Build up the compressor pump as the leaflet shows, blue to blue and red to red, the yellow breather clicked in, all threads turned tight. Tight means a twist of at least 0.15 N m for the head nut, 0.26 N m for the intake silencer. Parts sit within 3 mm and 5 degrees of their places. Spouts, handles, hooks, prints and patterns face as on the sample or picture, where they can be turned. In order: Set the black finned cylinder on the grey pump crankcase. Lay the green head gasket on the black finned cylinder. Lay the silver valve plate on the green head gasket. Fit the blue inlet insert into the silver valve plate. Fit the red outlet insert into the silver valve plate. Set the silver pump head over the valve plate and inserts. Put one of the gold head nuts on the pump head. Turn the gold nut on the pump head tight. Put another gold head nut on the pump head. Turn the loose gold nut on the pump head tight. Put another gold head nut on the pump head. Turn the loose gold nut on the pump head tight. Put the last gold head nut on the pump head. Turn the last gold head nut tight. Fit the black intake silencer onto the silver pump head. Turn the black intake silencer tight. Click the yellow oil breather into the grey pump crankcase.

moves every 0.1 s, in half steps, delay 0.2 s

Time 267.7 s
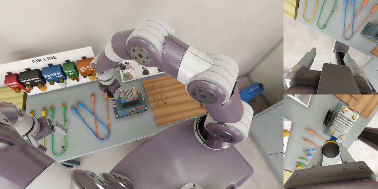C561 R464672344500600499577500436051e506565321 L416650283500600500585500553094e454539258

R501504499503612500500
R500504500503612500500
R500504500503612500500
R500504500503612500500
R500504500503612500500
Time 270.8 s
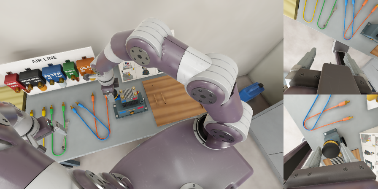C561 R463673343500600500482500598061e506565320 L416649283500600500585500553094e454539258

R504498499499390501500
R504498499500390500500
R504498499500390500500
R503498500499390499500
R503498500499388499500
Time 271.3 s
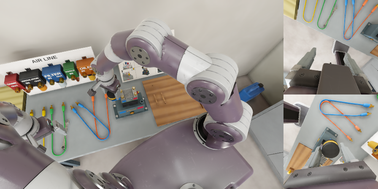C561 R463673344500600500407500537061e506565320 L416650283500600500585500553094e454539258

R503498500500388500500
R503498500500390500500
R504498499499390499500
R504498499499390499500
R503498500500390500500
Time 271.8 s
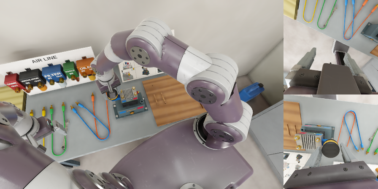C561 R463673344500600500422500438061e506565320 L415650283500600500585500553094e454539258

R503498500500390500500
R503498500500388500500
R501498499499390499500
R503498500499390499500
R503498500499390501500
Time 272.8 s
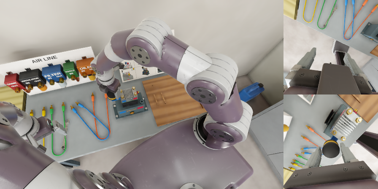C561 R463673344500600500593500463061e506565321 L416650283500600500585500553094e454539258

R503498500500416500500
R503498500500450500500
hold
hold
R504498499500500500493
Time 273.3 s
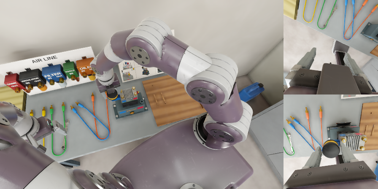C561 R463673344500600500591500541061e506565321 L415650283500600500585500553094e454539258

hold
R501498499500500500493
hold
R501498499499506501500
R501498499500536500500
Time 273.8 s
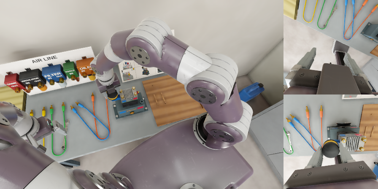C561 R463672344500600500590500543051e506565320 L416650283500600500585500553094e454539258

R503498500501570501493
R503498500501594501504
R501498499501606501500
R501498499501610501500
R501498499501610501500
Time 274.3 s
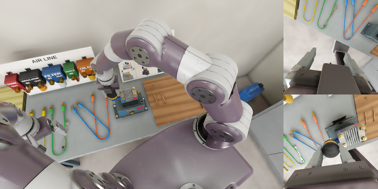C561 R463672344501600500600499498051e506565321 L415650283500600500585500553094e454539258

R501498499503610500500
R501498499503610500500
R501498499503610500500
R501498499504612501500
R500498500504610501500
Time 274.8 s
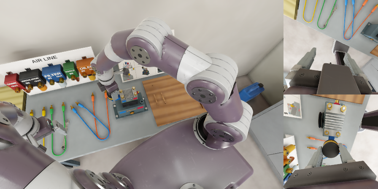C561 R464673344500600499549499413051e506565321 L416650283500600500585500553094e454539258

R500498500504610499500
R501498501504610499500
R501498501504612499500
R501498501504610499500
R501498501506610497500
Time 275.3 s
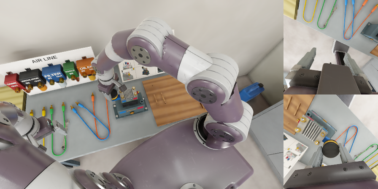C561 R464673343499600498449498414051e506565321 L416649283499600500585500553094e454539258

R501498501504610496500
R501498501503612497500
R501498501501610496500
R501498501501610496500
R503498500501610496500
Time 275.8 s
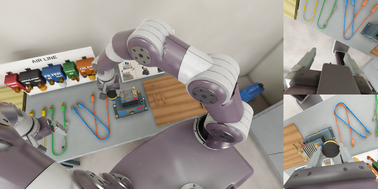C561 R463673343498600499400498501051e506565321 L416650283500600500585500553094e454539258

R503498500500610497500
R503498500500612497500
R503498500499610499500
R503498500499600499500
R503498500500584500500
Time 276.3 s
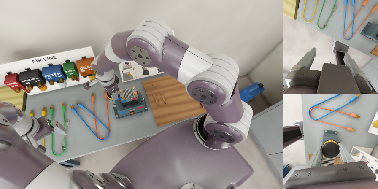C561 R463673343499600500450499587051e506565320 L415650283500600500585500553094e454539258

R503498500500550500500
hold
hold
hold
R503498500500500500510
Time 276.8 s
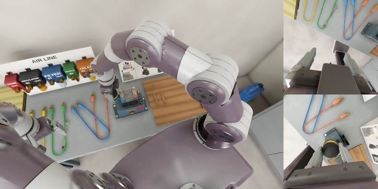C561 R463673344500600500509500600051e506565320 L415650283500600500585500553094e454539258

hold
hold
hold
R503498497500480500500
R503498497500446500500
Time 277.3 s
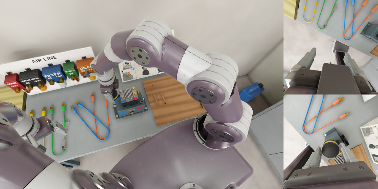C561 R463673344500600500509500600061e506565320 L415650283500600500585500553094e454539258

R503498500499418499500
R503498500499400499500
R503500500499392501500
R503500500499390501500
R504498499500390500500
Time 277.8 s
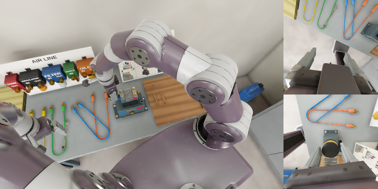C561 R463673344500600500446500584061e506565320 L415650283500600500585500553094e454539258

R504498499500388500500
R504498499499390499500
R503498500499390499500
R501498499500390500500
R503498500500390500500
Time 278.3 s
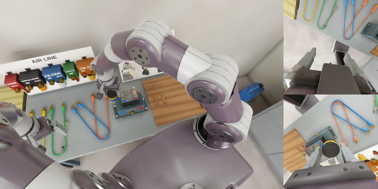C561 R463673344500600500400500496061e506565320 L416650283500600500585500553094e454539258

R504498499499388499500
R503498500499388499500
R503498500500390500500
R503498500500390500500
R504498499499390499500
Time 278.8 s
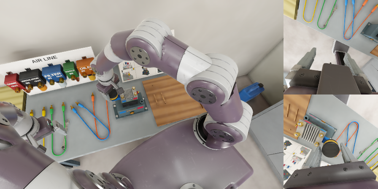C561 R463673344500600500454500411061e506565320 L416650283500600500585500553094e454539258

R503498500499390499500
R503500500499388501500
R503500500499388501500
R503498500500390500500
R501498499500390500500
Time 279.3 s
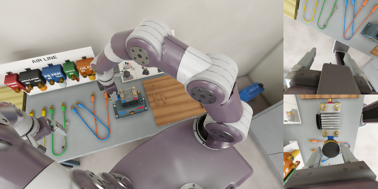C561 R463673344500600500554500416061e506565321 L415650283500600500585500553094e454539258

R501498499500388500500
R504498499500390500500
R504498499500396500500
R503498500500406500500
R503498500500432500500
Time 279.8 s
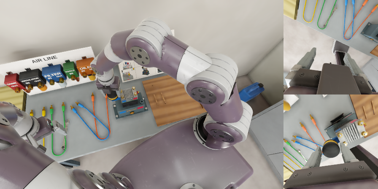C561 R463673344500600500600500503061e506565321 L415650283500600500585500553094e454539258

R503498500500468500500
hold
hold
R501498499500502500493
hold
hold
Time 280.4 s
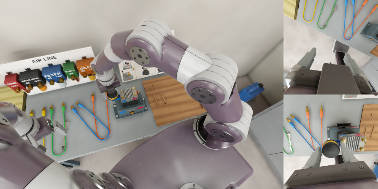C561 R463673344500600500591500542061e506565321 L415650283500600500585500553094e454539258

hold
hold
R504500499499500501493
hold
R501498499500500500493
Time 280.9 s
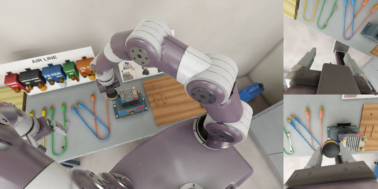C561 R463673344500600500591500542054e506565320 L416650283500600500585500553094e454539258

R501500499500518500500
R501500499500552503500
R501500499501582501500
R501500499501600501500
R501500499501610501500
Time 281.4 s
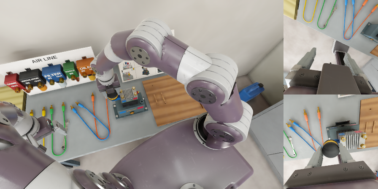C561 R463673344500600500597500525051e506565321 L416650283500600500585500553094e454539258

R501500499501610501500
R501500499501610501500
R501500499501612501500
R501500499503612500500
R501500499503610500500
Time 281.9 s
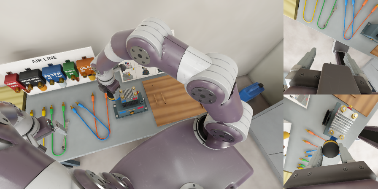C561 R464673344500600499574499433051e506565321 L416650283500600500585500553094e454539258

R500500500504610501500
R500500500504612501500
R500500500504612499500
R500500500504610499500
R500500500504610499500
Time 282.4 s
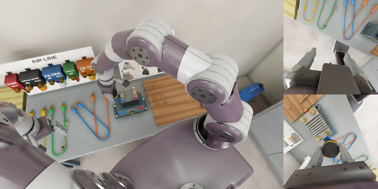C561 R464673343500600498478498402051e506565321 L416650283500600500585500553094e454539258

R501500501504612499500
R501500501506610497500
R501500501504610496500
R501500501503612497500
R501500501501612496500
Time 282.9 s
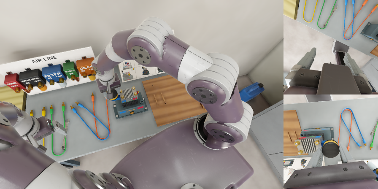C561 R463673343499600499405498469051e506565321 L416650283500600500585500553094e454539258

R501500501501612496500
R501500501500610497500
R503500500500610497500
R503500500500612497500
R503500500499604499500
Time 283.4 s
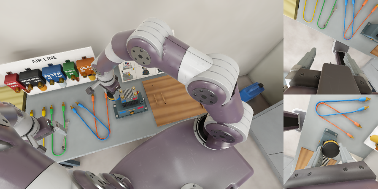C561 R463673343499600500426499567051e506565321 L416650283500600500585500553094e454539258

R503500500500594500500
R503498500500568500500
R503498500500532500500
hold
hold
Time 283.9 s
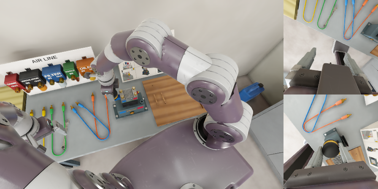C561 R463673344500600500505500600051e506565321 L415650283500600500585500553094e454539258

R503498500500500500510
hold
hold
hold
R504500499500494500500
